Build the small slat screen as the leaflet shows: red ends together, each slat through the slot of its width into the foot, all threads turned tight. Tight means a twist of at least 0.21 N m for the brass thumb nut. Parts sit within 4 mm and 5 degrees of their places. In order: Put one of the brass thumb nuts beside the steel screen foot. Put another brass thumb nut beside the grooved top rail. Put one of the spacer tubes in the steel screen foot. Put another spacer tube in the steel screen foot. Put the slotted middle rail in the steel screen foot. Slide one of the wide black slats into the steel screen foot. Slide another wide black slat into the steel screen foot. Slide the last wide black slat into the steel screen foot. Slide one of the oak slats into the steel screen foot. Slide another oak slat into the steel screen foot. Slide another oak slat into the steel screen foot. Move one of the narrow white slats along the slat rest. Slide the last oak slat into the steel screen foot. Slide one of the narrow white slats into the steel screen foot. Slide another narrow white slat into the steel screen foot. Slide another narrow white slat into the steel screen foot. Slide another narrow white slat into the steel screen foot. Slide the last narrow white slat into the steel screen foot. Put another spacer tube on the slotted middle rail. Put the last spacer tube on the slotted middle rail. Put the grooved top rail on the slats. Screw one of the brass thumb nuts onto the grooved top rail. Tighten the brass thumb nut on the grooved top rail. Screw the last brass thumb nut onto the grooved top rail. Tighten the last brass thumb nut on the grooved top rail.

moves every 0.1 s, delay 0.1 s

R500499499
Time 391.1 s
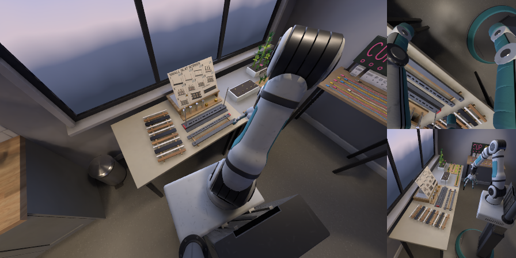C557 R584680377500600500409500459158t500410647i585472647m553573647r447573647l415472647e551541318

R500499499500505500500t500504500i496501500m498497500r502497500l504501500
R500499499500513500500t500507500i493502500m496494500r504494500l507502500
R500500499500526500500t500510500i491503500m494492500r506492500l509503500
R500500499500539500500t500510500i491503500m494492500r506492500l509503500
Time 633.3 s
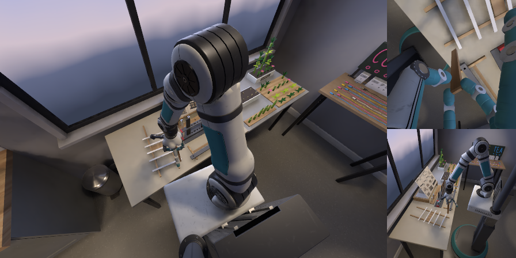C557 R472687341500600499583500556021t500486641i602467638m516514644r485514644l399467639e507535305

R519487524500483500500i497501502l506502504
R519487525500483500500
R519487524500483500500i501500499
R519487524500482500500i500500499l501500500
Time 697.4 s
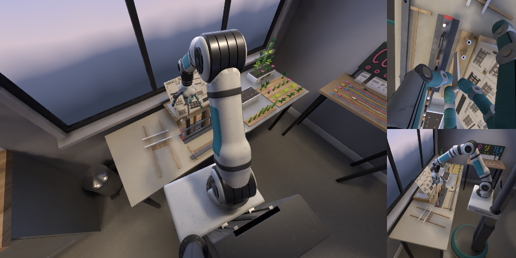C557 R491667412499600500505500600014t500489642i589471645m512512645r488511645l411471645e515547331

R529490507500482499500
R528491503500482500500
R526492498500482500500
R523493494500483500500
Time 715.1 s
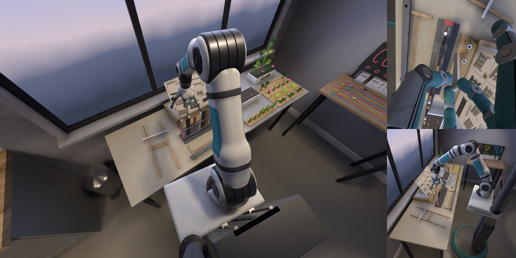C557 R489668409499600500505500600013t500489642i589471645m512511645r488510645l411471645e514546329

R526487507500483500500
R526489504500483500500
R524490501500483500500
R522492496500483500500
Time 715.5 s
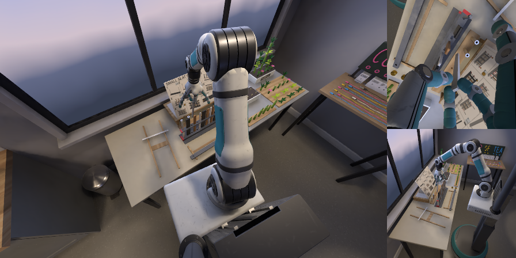C557 R500663411500600500478500597013t500489642i589471645m512511645r488510645l411471645e518545328

R520493492500483500500
R517496489500485500500
R515497488501487500500
R511498489500490499500
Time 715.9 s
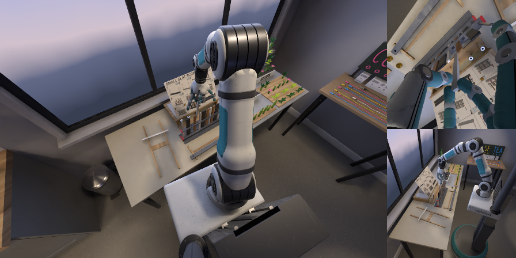C557 R508661408499600500455500589013t500489642i589471645m512511645r488510645l411471645e522542325

R508498490500492499500
R505499493500495500500
R504499496500498500500
R502499498500499500500
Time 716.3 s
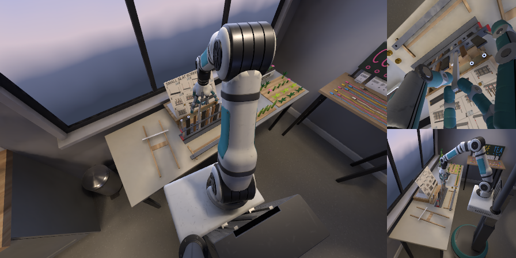C557 R511661405500600500445500584013t500489642i589471645m512511645r488510645l411471645e524540322

hold
hold
hold
hold
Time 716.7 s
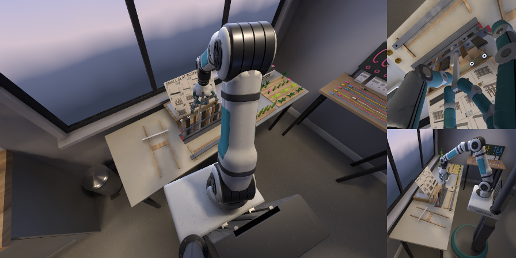C557 R511661405500600500445500583013t500489642i589471645m512511645r488510645l411471645e524540322

R501500498
hold
hold
hold
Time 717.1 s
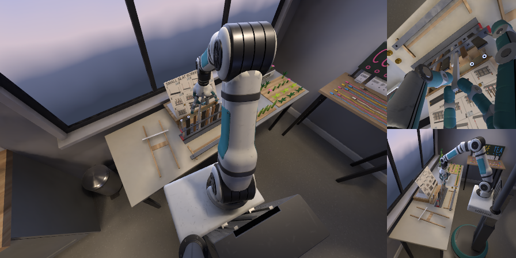C557 R511661405500600500445500583013t500489642i589471645m512511645r488510645l411471645e524540322

hold
hold
hold
hold
hold
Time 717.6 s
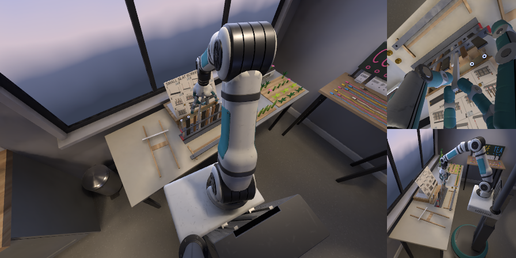C557 R511661405500600500445500583013t500489642i589471645m512511645r488510645l411471645e524540322

hold
hold
hold
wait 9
R500502499
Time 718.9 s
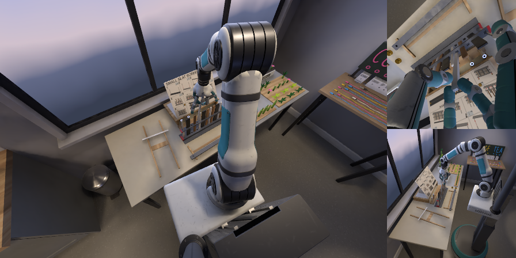C557 R511661405500600500445500583013t500489642i589471645m512511645r488510645l411471645e524540322

R500504500
R500506500
R500507500
R500508499
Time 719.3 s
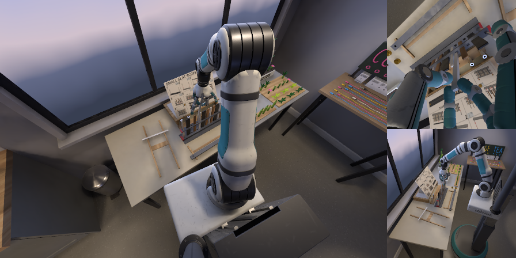C557 R511663405500600500445500583013t500489642i589471645m512511645r488510645l411471645e523540323

R500508499
R500508500
R500507500
R500506500
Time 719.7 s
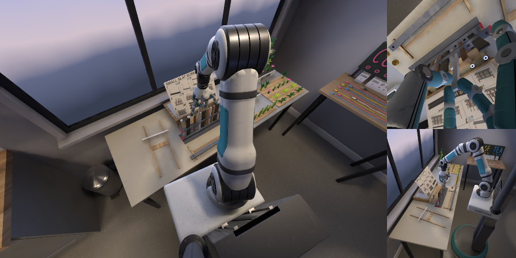C557 R511667405500600500445500583013t500489642i589471645m512511645r488510645l411471645e523542325

R499505502
R497504505
R495503507
R497501505
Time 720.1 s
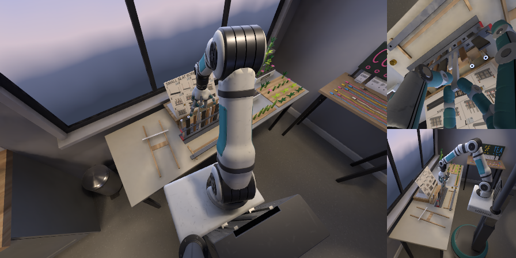C557 R509669407500600500445500583012t500489642i589471645m512510644r488510644l411471645e522543327

hold
hold
hold
hold
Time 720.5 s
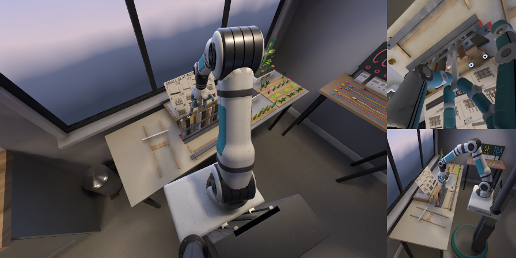C557 R509670408500600500445500583012t500489642i589471645m512510644r488510644l411471645e522544328

hold
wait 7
R499501502499499500500
R498506506498498499500
R498517507497498499500
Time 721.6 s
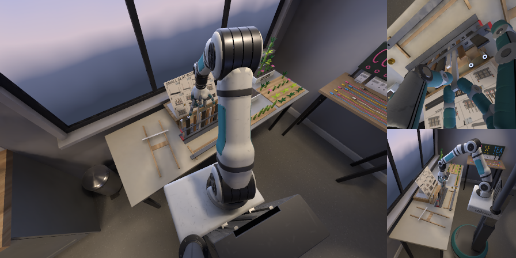C557 R508670409500600499444501583012t500489642i589471645m512510644r488510644l411471645e522545329

R498526505
R499533502499499500500
R500536500
R501532499
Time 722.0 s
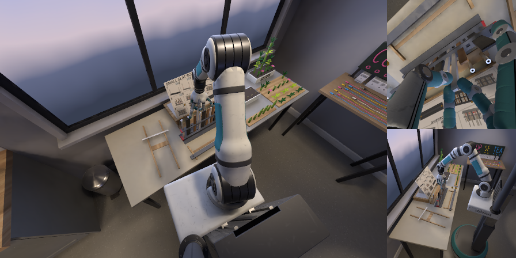C557 R507681411501600496443504582012t500489642i589471645m512510644r488510644l411471645e520551337

R501524499
R501516498
R501509499t500499500i501500500
R501503498t500495502i506498497m498503500r502503500l494498497
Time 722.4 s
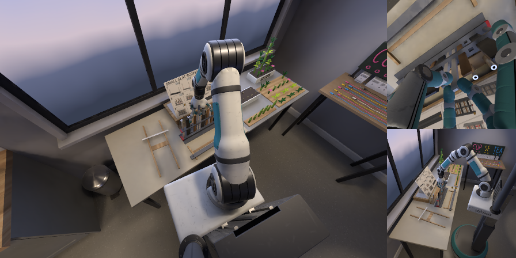C557 R508693410501600496442504582012t500489642i589471645m512510644r488510644l411471645e519557343

R502500498t500487504i516495490m503509502r497510502l484495491
R502499497t500482504i517495489m506513502r494514502l483495489
R502499497t500486502i513496491m505512501r494513501l483495487
R502499498i511497491m504508501r496508501
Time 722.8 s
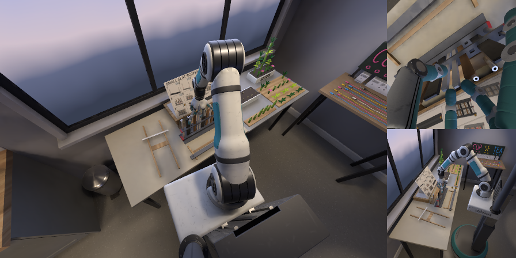C557 R508694410501600496442504582035t500474646i604466636m515519646r485520646l396466636e519557343

R502499498m503506501
Rm503504501r500501500
R501499498m501500500
Rm499499500
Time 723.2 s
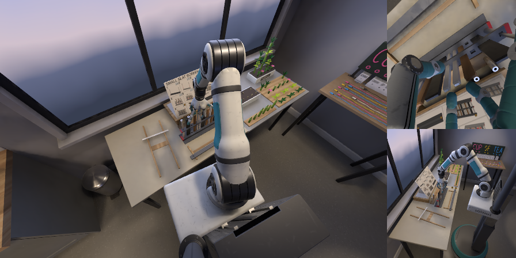C557 R508694410501600496442504582047t500470646i612464630m519527647r482525646l388464629e519557343

hold
Rm499499500
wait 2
R501494499
R501487499
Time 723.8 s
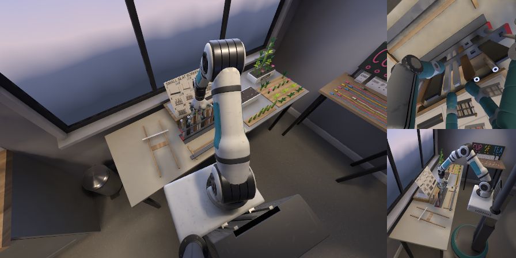C557 R508694409501600496442504582045t500470646i613464629m518525647r482525646l387464629e519557343

R501477499500501500500
R497470499500504500500t500501500m499498500r500499500
R481476496500510500500
R464487492500515500500t500505498i497501502m498496498r502497499l502501502
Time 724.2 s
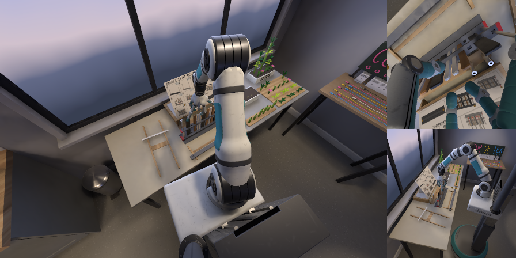C557 R507683409501600496447504585044t500470646i613464629m517524647r482525646l387464629e520552338

R454495491501517500500t500501500i500499500m500499500r501499500l500499500
R450498490501517500500t500502500i500499500m499498500r501499500l501500501
R449499489500518500500t500498501i501499499m501501501r499501501l499500499
R450500489500518500500r500500501
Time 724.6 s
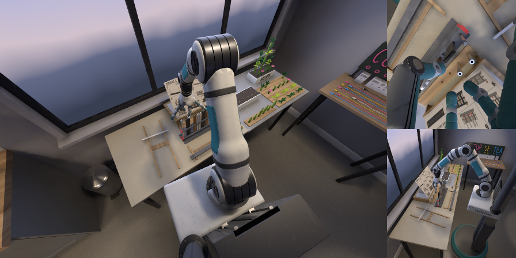C557 R486681405501600497470503595040t500473646i612463629m516522646r483523646l388463630e512551335

R451500489500517500500
R451500490500517501500m500501500
R453504490501518501500
R455509491501518500500
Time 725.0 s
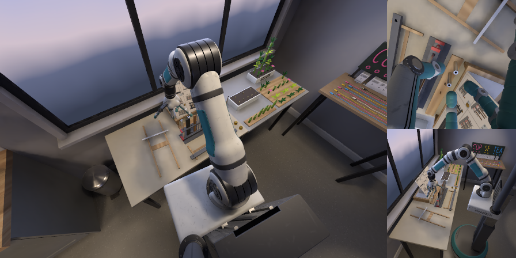C557 R464682401500600497497503600042t500471646i612463629m517523647r483524647l387464629e502553334

R456515491500518500500
R458520491500518501500
R461525491501517501500
R463529492501517500500
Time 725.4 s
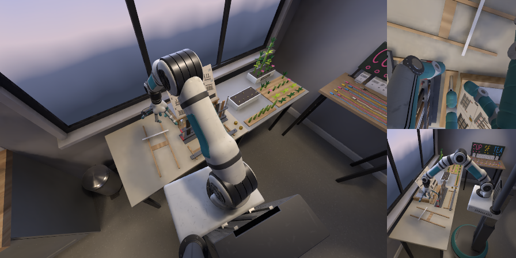C557 R444690397500600498525502597042t500471646i612463629m517523647r483523647l387464629e491560335

R464532492501518500500
R464533492501518501500
R464533493501517501500
R464534493500517501500
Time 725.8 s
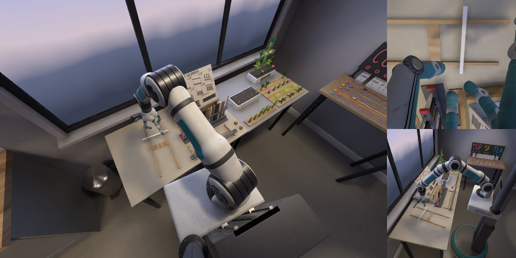C557 R429703394500600499547501588042t500471646i612463629m517523647r483523647l387464629e480573337

R464534492500518501500
R464533492501518500500
R464533492501517500500
R464534492501517501500
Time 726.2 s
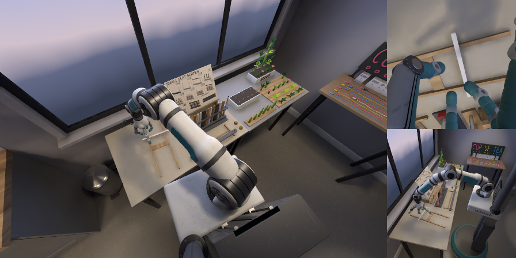C557 R412719390501600499569501572042t500471646i612463629m517523647r483523647l387464629e469590337

R467535493501517501500
R472535494501517501500
R484531496501514501500
R496524499501510501500
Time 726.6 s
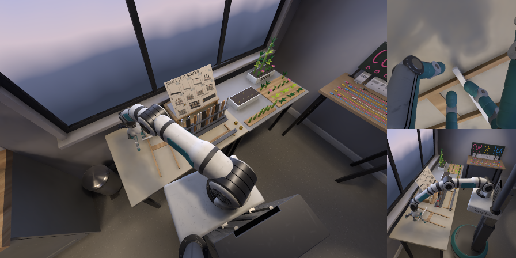C557 R396737387500600500587500549042t500471646i612463629m517523647r483523647l387464629e462613335

R501512500
hold
R501498499500500500500
hold
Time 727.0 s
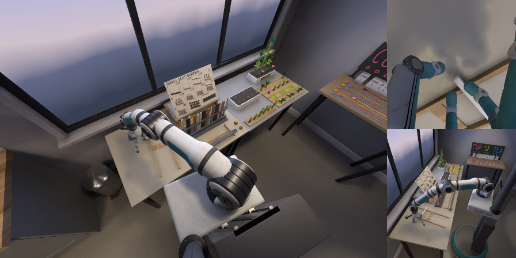C557 R396742387500600500590500543042t500471646i612463629m517523647r483523647l387464629e462621334

hold
hold
hold
R502498500
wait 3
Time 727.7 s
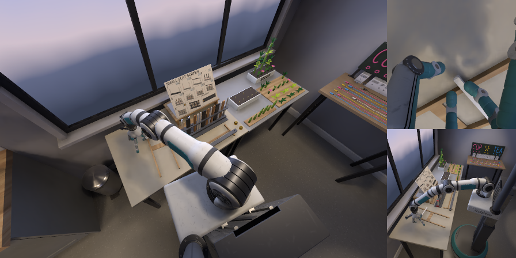C557 R396741387500600500590500543042t500471646i612463629m517523647r483523647l387464629e462621334

R501504500
R501510500
R502513499
R501513499500501501500t500501500m499499500r501498500
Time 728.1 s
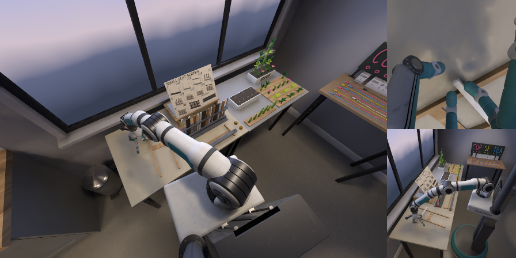C557 R396744387500600500590500543042t500471646i612463629m517523647r483523647l387464629e462624334

R501509499t500505500m497496500r503495500
Rt500508500m495493500r505493500
Rt500507500m497496500r504495500
R502499499t500505500m497496500r504495499
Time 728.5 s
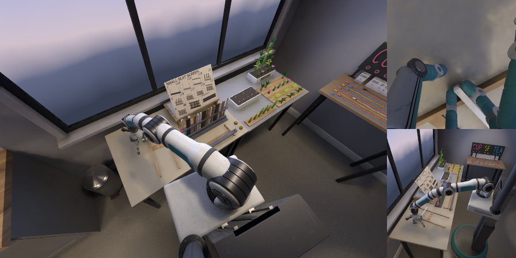C557 R396748387500600500591500542030t500477646i612463629m514519647r486519647l387464629e462629334

Rt500501500m499499500r501499499
Rt500501499i498501502m498498499r502498499l502500502
Rt500500499i496502504l503501503
R501498499i495502505l504501504
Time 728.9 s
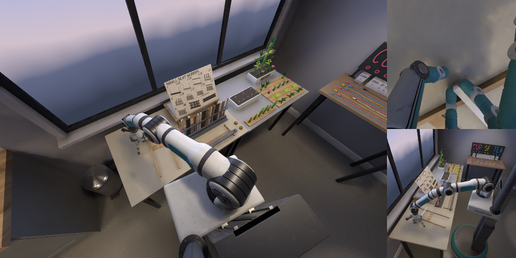C557 R396748387500600500591500542025t500480646i612463630m513517647r487516647l388464630e462629334

R501495499i495502504l505502505
R501490500i498501502
R503481500l501500501
R505470501i499500501
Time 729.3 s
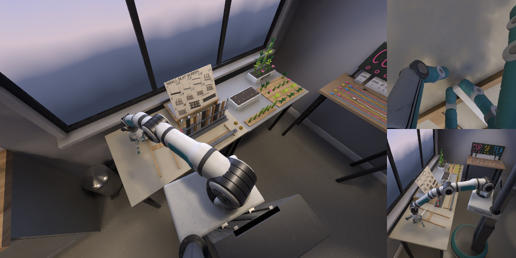C557 R396746387500600500591500542025t500480645i607465634m513517647r488516647l393465634e462627334

R509460503i501500499
R514454506
R521451509
R527452511i502499498
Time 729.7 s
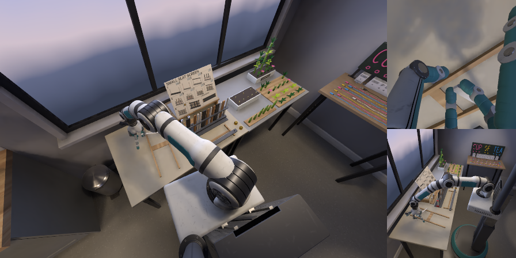C557 R400728390499600500591501542025t500480645i606466635m513517647r488516647l392465634e463608336

R532456513
R535460515
R537465516
R539469517
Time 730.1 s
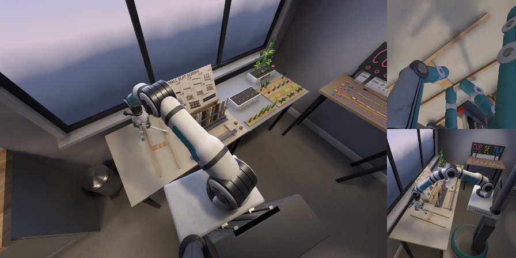C557 R414709396499600500591501542025t500480645i605466636m513517647r488516647l392465634e471587337

R538473517
R535476516
R530478513
R523478509
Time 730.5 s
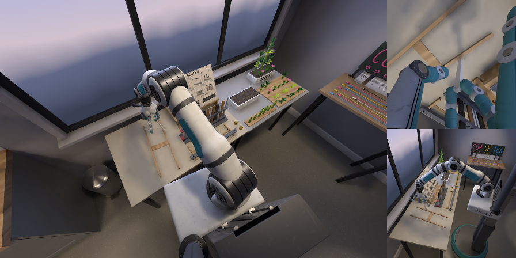C557 R428699403499600500591501542025t500480645i605466636m513517647r488516647l392465634e481576339

R515479506
R510482503
R505489501
hold
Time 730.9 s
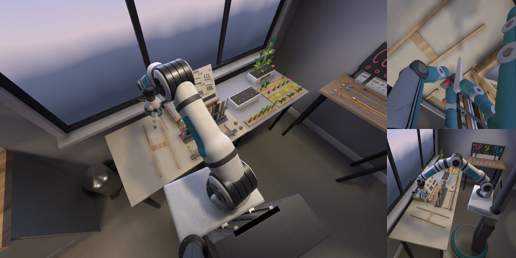C557 R435690406499600500591501542025t500480645i605466636m513517647r488516647l392465634e486569339

hold
hold
hold
hold
